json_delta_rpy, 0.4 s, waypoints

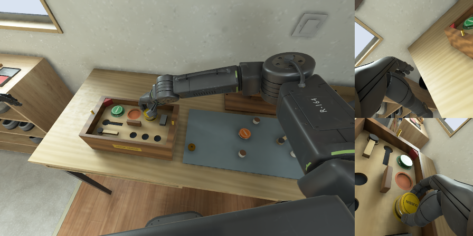R 530 43 986, 0 0 -100, 73 68 0, 41, tips 13 13 104, 20 67 105, 5 66 105, -9 36 47, -18 35 43. L 500 480 1091, 0 0 -100, -97 26 0, 81, tips 13 10 103, 18 -89 104, 3 -90 105, -11 -90 102, -24 -88 86. Base. Head -9 54. Camera 126 -9 1494, 57 -9 -81, -15 -99 0

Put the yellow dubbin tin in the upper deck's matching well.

{"right": {"position": {"x": 0.0, "y": -0.7, "z": -4.6}, "rotation": {"roll": -0.7, "pitch": -0.9, "yaw": 0.0}, "grip": 0.33, "thumb": {"thumb_x": 1.2, "thumb_y": 17.9, "thumb_z": -3.2}, "index": {"index_x": -0.5, "index_y": -8.8, "index_z": -1.3}, "middle": {"middle_x": 0.0, "middle_y": -8.9, "middle_z": -1.8}, "ring": {"ring_x": -0.2, "ring_y": 0.2, "ring_z": -0.3}, "little": {"little_x": 0.6, "little_y": -1.0, "little_z": 0.8}}, "left": {"position": {"x": 0.0, "y": -0.4, "z": 0.1}, "rotation": {"roll": 0.2, "pitch": -0.2, "yaw": 0.1}}, "base": {"forward": 0.1, "left": -0.5, "turn_left": 0.0}, "head": {"pan": 0.1, "tilt": -0.1}}
